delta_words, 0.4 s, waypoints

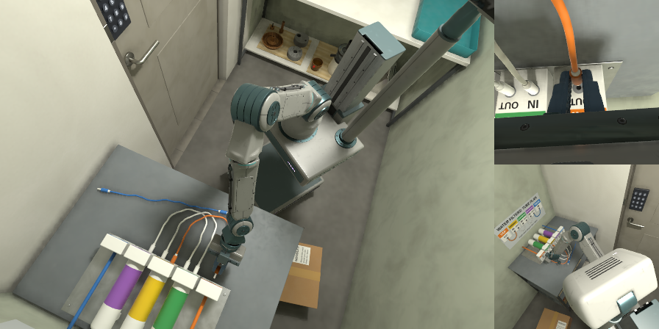R -6 957 -9, -27 75 -60, 92 1 -39, 13. Base. Camera 1004, 9 93 36, 100 -10 0

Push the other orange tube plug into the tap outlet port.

R left 2 up 1 near 6 tipaway 0 close 12 B500500500
